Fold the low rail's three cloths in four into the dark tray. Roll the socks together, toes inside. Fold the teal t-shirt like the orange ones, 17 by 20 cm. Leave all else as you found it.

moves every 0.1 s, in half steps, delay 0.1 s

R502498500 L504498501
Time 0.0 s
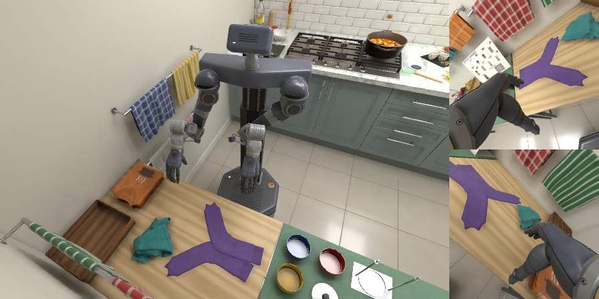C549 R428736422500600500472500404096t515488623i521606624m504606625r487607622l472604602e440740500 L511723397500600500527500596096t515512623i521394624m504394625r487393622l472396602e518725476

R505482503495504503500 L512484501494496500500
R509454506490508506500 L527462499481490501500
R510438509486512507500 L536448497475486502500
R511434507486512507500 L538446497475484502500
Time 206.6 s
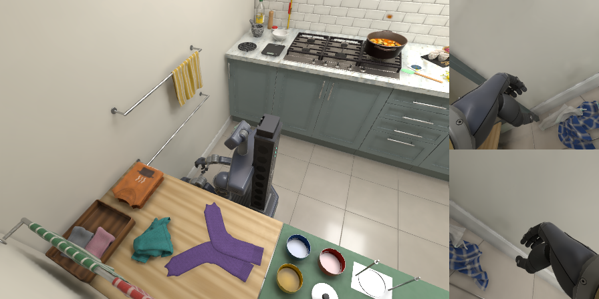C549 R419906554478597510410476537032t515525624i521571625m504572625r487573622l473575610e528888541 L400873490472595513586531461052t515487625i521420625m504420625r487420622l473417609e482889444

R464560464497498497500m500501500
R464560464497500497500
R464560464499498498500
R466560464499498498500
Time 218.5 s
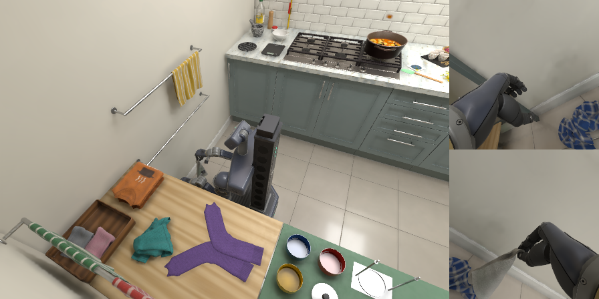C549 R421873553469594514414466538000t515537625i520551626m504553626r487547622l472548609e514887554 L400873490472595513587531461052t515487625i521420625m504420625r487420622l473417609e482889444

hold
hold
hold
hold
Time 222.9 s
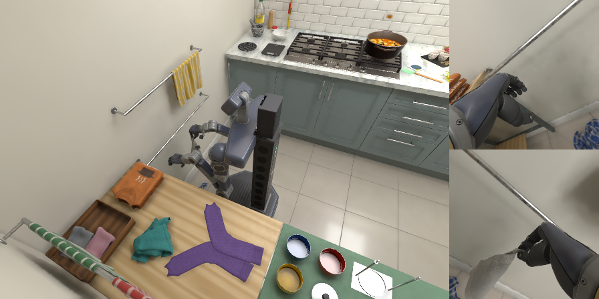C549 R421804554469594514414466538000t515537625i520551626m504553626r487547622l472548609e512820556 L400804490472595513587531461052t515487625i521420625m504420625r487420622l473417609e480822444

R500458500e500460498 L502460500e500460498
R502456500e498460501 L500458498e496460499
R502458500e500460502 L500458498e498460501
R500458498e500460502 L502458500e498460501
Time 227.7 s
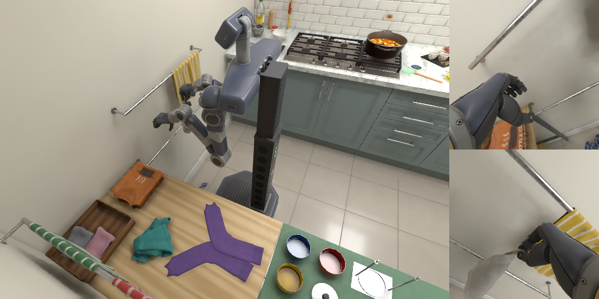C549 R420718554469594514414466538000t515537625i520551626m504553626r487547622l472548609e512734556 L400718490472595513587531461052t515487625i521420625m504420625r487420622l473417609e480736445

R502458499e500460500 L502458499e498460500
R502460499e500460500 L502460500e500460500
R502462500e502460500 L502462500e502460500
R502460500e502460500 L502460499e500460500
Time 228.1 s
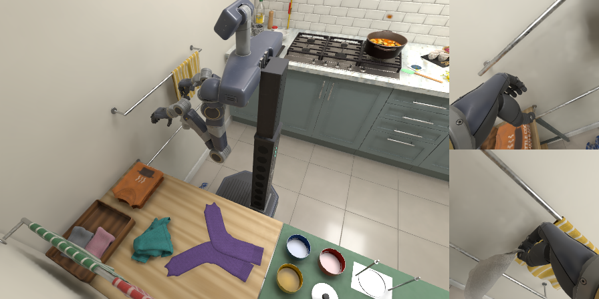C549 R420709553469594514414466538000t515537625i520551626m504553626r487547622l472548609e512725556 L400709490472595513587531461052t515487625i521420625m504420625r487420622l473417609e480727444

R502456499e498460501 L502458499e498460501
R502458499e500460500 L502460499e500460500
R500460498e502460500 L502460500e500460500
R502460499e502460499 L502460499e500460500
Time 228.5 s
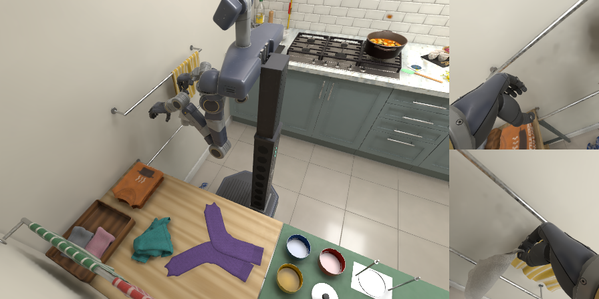C549 R420700554469594514414466538000t515537625i520551626m504553626r487547622l472548609e512716556 L400700490472595513587531461052t515487625i521420625m504420625r487420622l473417609e480718444

R502462499e505462497 L502462500e504460499
R502470500e512462493 L502468499e513458499
R502478500e510472494 L502476499e511468499
R502484499e502484499 L502484499e502482499
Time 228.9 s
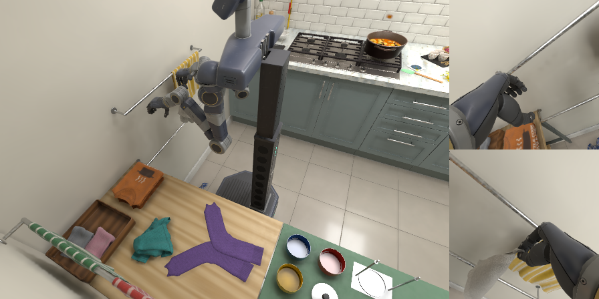C549 R420692554469594514414466538000t515537625i520551626m504553626r487547622l472548609e513707555 L400692490472595513586531461052t515487625i521420625m504420625r487420622l473417609e482708444

R502490499
hold
L502498500
hold
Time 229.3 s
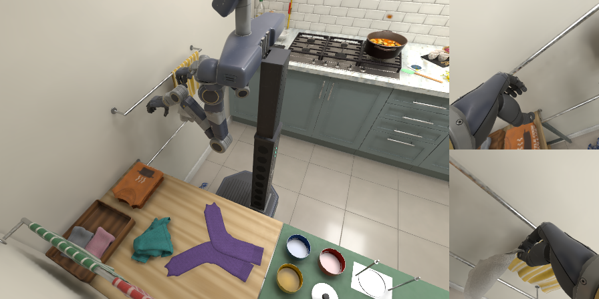C549 R420691554470594514414466538000t515537625i520551626m504553626r487547622l472548609e514705555 L400691490472595513587531461052t515487625i521420625m504420625r487420622l473417609e482706444

hold
hold
hold
B500500504
B499500510
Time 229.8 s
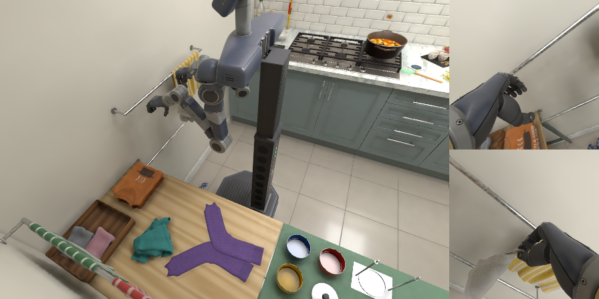C549 R420691553469594514414466538000t515537625i520551626m504553626r487547622l472548609e514705555 L400691490472595513586531461052t515487625i521420625m504420625r487420622l473417609e482706444

B499499517
B499499524
B498499532
B498499538
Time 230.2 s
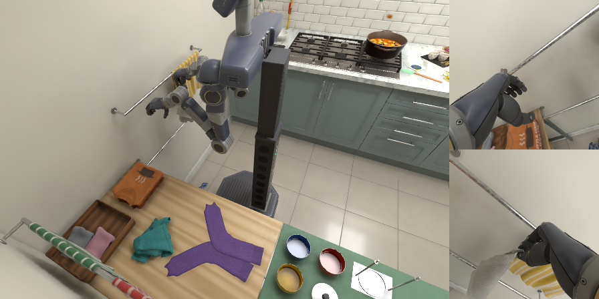C549 R418691549469594512412466534000t515537625i520551626m504553626r487547622l472548609e511705554 L400691485471595511588531465052t515487625i521420625m504420625r487420622l473417609e485706442

B498499544
B497499550
B497499556
B497498560
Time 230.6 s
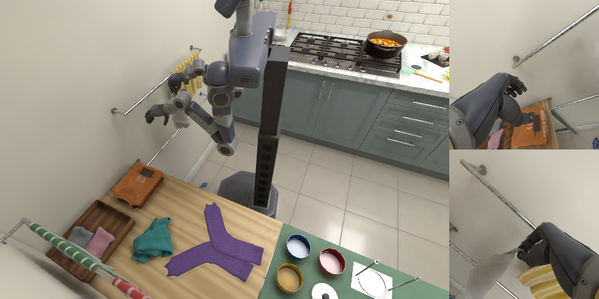C549 R411691534467594508408466521000t515537625i520551626m504553626r487547622l472548609e503705553 L403691469470595507592531477052t515487625i521420625m504420625r487420622l473417609e492706438

B496498565
B496498569
B496498573
B496498576
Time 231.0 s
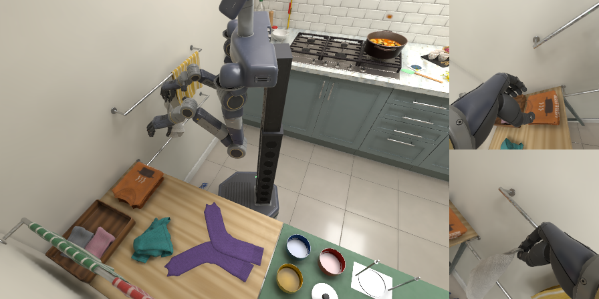C549 R406691512466594501406466503000t515537625i520551626m504553626r487547622l472548609e491705548 L410691446469595501595531496052t515487625i521420625m504420625r487420622l473417609e504706434

B496498578
B496498580
B495498581
B495497582
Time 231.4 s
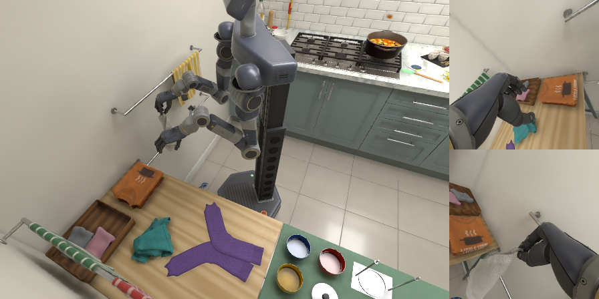C549 R405691484467594493408466480000t515537625i520551626m504553626r487547622l472548609e479705540 L425691421469595494593531519052t515487625i521420625m504420625r487420622l473417609e519706432

B496497581
B496498581
B496498579
B495498577
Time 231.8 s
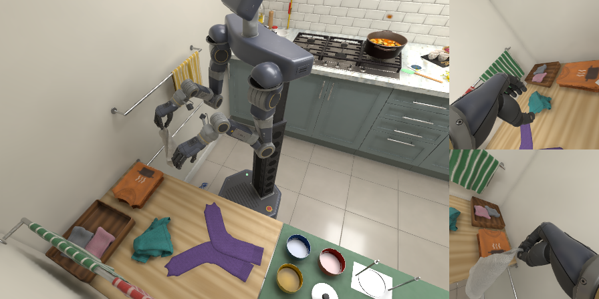C549 R411691456470594485416466457000t515537625i520551626m504553626r487547622l472548609e469705528 L447691400472595486585531542052t515487625i521420625m504420625r487420622l473417609e535706434

B496498575
B496498572
B496498568
B496498563
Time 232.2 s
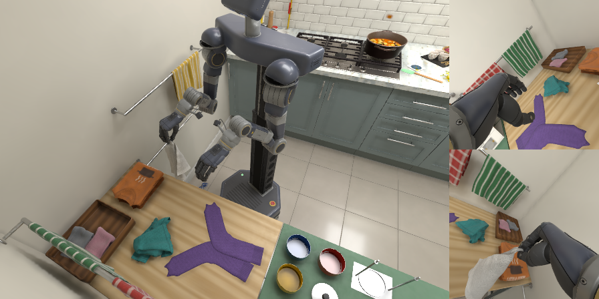C549 R423691431474594479428466439000t515537625i520551626m504553626r487547622l472548609e463705516 L471691386476595480573531561052t515487625i521420625m504420625r487420622l473417609e548706440

B497498558
B497498553
B498499548
B498499542
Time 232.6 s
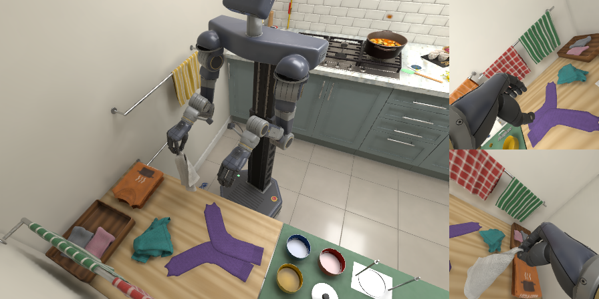C549 R436691415479594474441466427000t515537625i520551626m504553626r487547622l472548609e460705505 L492691379480595476561531573052t515487625i521420625m504420625r487420622l473417609e558706446

B498499536
B498499529
B499500522
B499500514
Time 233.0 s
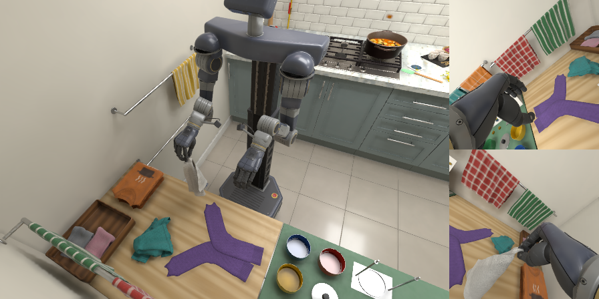C549 R446691406482594472450466420000t515537625i520551626m504553626r487547622l472548609e459705498 L505691376483595474552531580052t515487625i521420625m504420625r487420622l473417609e563706451

B500500507
hold
R500500502
hold
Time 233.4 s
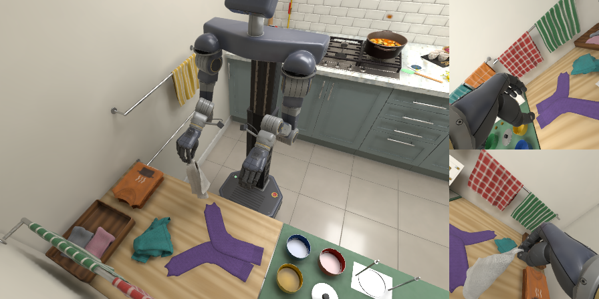C549 R449691404482594471452466419000t515537625i520551626m504553626r487547622l472548609e459705496 L509691376484595473550531581052t515487625i521420625m504420625r487420622l473417609e565706452

hold
hold
hold
hold
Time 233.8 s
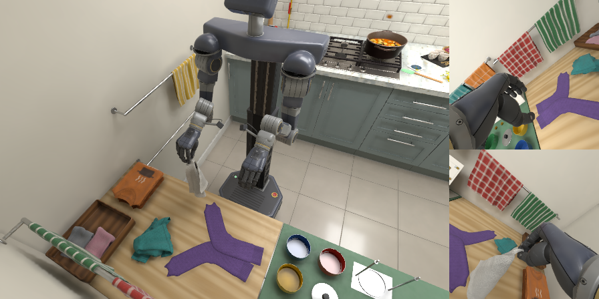C549 R448691404482594471452466419000t515537625i520551626m504553626r487547622l472548609e459705497 L509691376484595473550531581052t515487625i521420625m504420625r487420622l473417609e565706452

hold
hold
hold
hold
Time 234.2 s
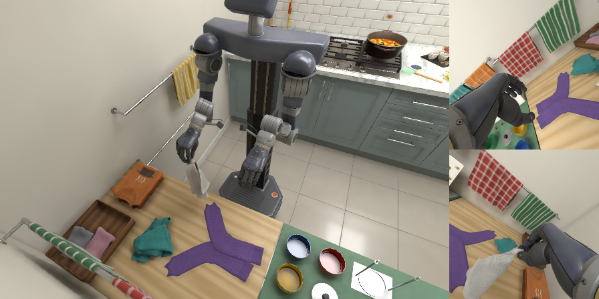C549 R448691404482594471452466419000t515537625i520551626m504553626r487547622l472548609e459705497 L509691376484595473550531581052t515487625i521420625m504420625r487420622l473417609e565706452

hold
hold
hold
hold
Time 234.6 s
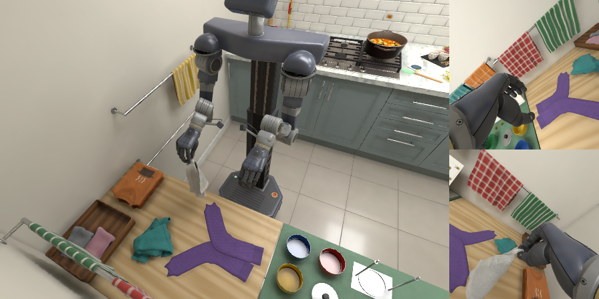C549 R448691404482594471452466419000t515537625i520551626m504553626r487547622l472548609e459705497 L509691376484595473550531581052t515487625i521420625m504420625r487420622l473417609e565706452

hold
hold
hold
hold
